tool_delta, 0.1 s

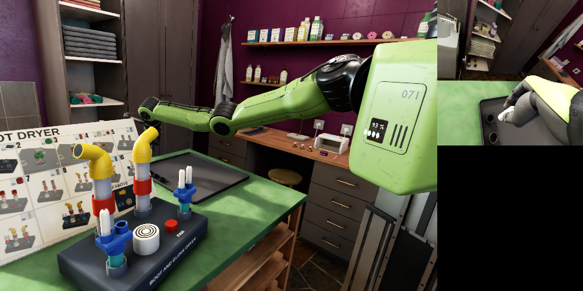R -265 340 939, -3 100 -4, -11 4 99, 7, tips 16 35 125, 24 55 125, 7 58 126, -10 41 59. Base. Camera 431, 2 30 96, 100 -7 0

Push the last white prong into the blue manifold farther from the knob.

R496500492501501506493t500508498i499497499m499494498r500500500 B500500500
